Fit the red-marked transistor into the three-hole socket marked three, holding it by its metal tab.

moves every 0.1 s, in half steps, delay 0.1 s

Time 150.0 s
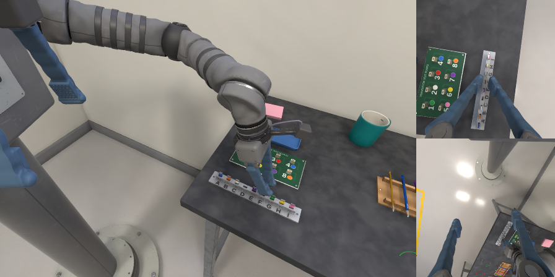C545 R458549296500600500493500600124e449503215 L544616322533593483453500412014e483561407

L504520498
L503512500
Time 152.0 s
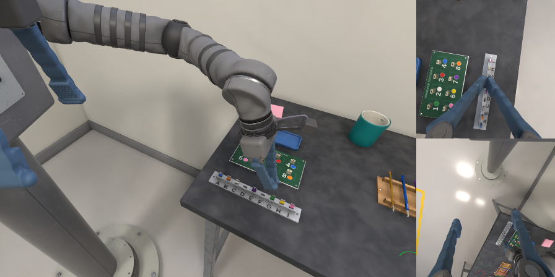C545 R458549296500600500493500600124e449503215 L546612324533593483453500412000e484559408

L553492599
L554500603
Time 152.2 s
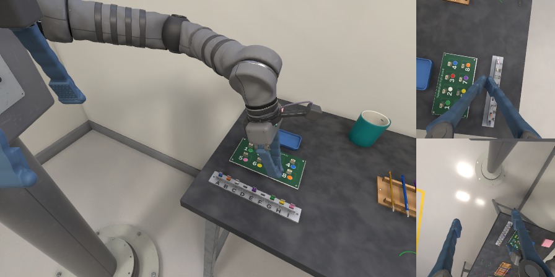C545 R458549296500600500493500600124e449503215 L550610331533593483453500412000e483557412

L553506602
L550512599
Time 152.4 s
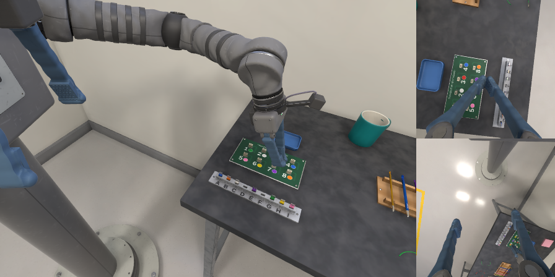C545 R458549296500600500493500600124e449503215 L554609339533593483453500412000e482556417

L541518582
L530520561
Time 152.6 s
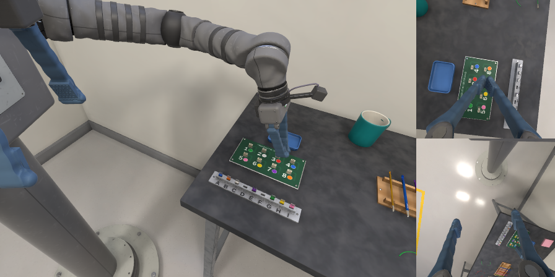C545 R458549296500600500493500600124e449503215 L558610348533593483453500412000e480556420

L517518535
L509510517
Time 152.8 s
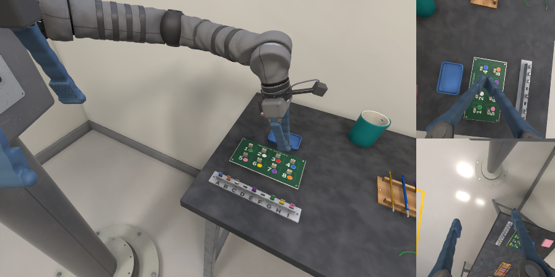C545 R458549296500600500493500600124e449503215 L561612353533593482453500412000e479557422

hold
hold
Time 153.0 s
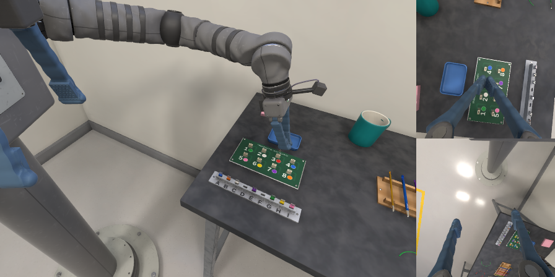C545 R458549296500600500493500600124e449503215 L562613356533593483453500412000e479557423

hold
L501508501
L501516501
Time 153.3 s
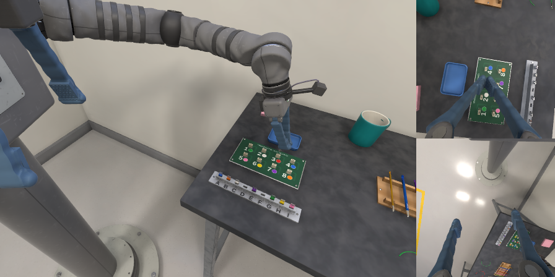C545 R458549296500600500493500600124e449503215 L562613356533593483453500412000e479557423

L501520501
L501518501
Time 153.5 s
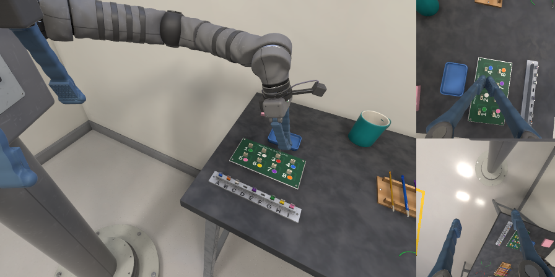C545 R458549296500600500493500600124e449503215 L563614356533593483453500412000e479558423

L501512501
L500510500
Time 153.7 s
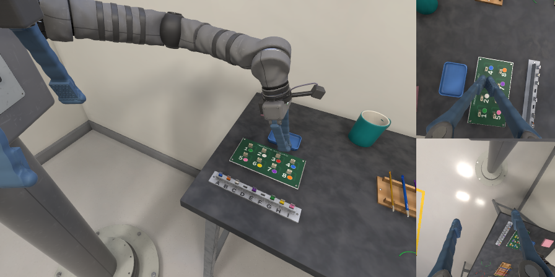C545 R458549296500600500493500600124e449503215 L563616356533593483453500412000e479558423

L500510500
L500510500
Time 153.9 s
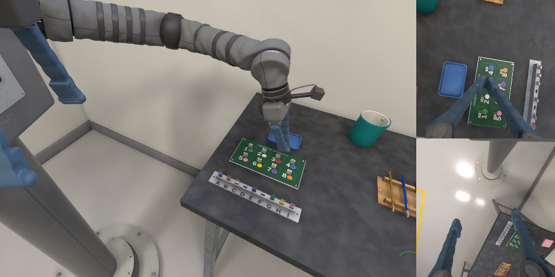C545 R458549296500600500493500600124e449503215 L563616356533593483453500412000e479559423

hold
hold
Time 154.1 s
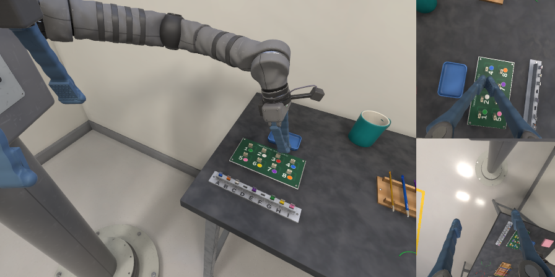C545 R458549296500600500493500600124e449503215 L563617356533593483453500412000e479559423

hold
hold
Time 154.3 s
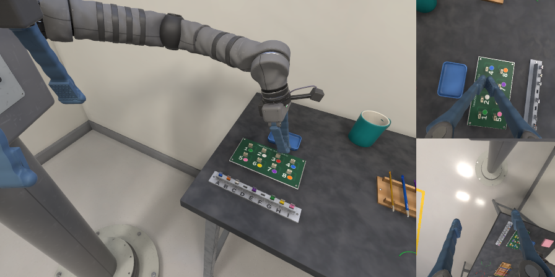C545 R458549296500600500493500600124e449503215 L563617356533593483453500412000e479559423

L500508500
L500512500
L500516500
L500520500
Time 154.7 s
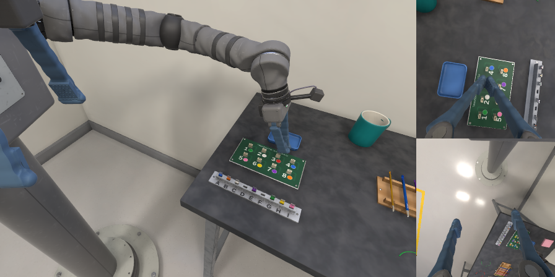C545 R458549296500600500493500600124e449503215 L563617356533593483453500412000e479559423

L499522501
L497522500
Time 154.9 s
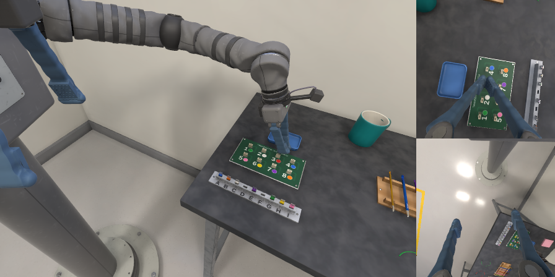C545 R458549296500600500493500600124e449503215 L563618356533593483453500412000e479560423

L497520500
hold
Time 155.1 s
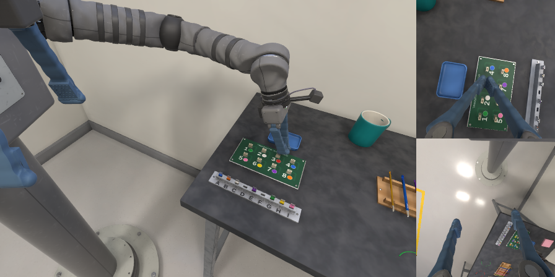C545 R458549296500600500493500600124e449503215 L563619356533593483453500412000e479560423

hold
L499508499
L499502499500500503514
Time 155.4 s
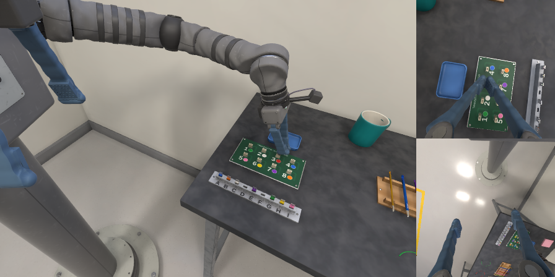C545 R458549296500600500493500600124e449503215 L563619356534592483453500412000e478560423

L499500499
hold
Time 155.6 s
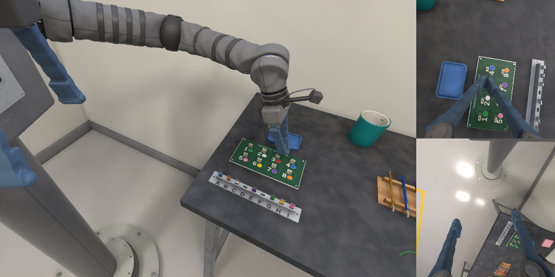C545 R458549296500600500493500600124e449503215 L563619356533593483453500412000e479560423

hold
hold
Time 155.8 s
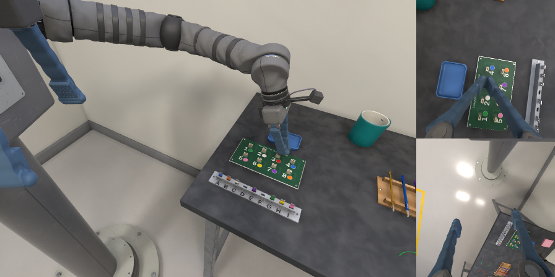C545 R458549296500600500493500600124e449503215 L563619356533593483453500412003e479560422

hold
L500492500
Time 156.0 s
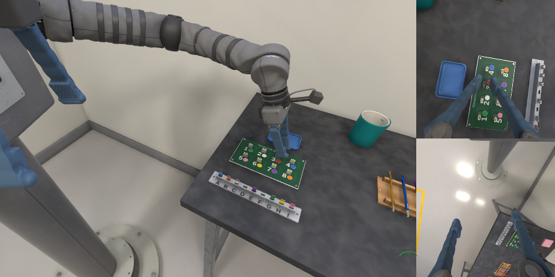C545 R458549296500600500493500600124e449503215 L563619356533593483453500412020e479560422

L500460500
L500422500
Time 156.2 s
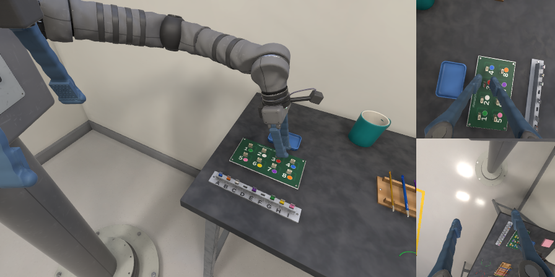C545 R458549296500600500493500600124e449503215 L563618356533593483453500412020e479560422

L500394500
L500388500e509448503
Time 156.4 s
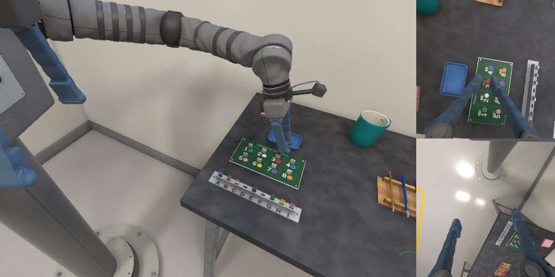C545 R458549296500600500493500600124e449503215 L563612356533593483453500412020e479557423

L500418500500500500500
L500454500
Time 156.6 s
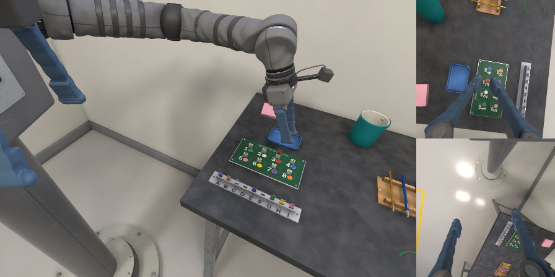C545 R458549296500600500493500600124e449503215 L563602356533593482453500412020e480553423

hold
hold
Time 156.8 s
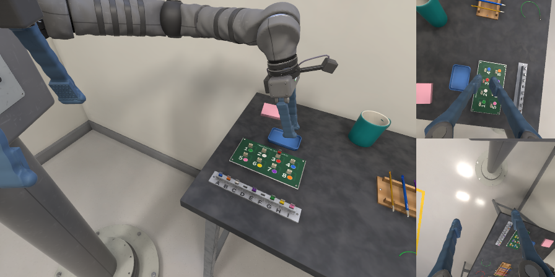C545 R458549296500600500493500600124e449503215 L563599356533593482453500412020e480551423

hold
hold
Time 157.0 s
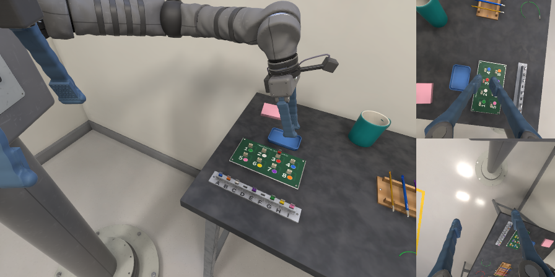C545 R458549296500600500493500600124e449503215 L563599356533593482453500412020e480550423

hold
hold
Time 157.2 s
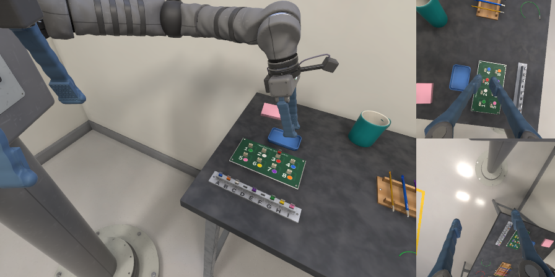C545 R458549296500600500493500600124e449503215 L563599356533593482453500412020e480550423

hold
hold
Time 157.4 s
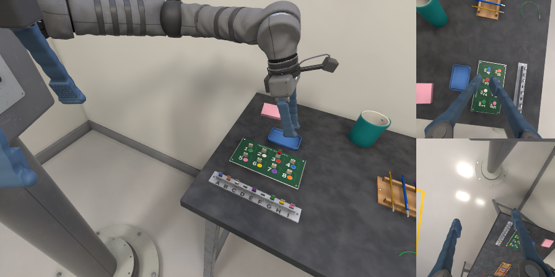C545 R458549296500600500493500600124e449503215 L563599356533593483453500412020e480550423

hold
hold
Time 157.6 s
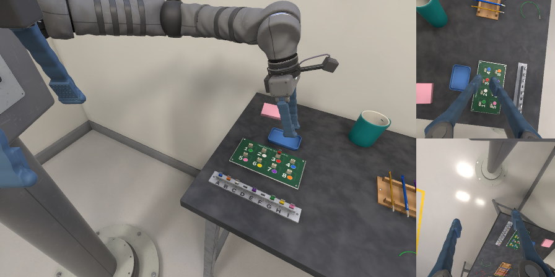C545 R458549296500600500493500600124e449503215 L563599356533593483453500412020e480550423

done
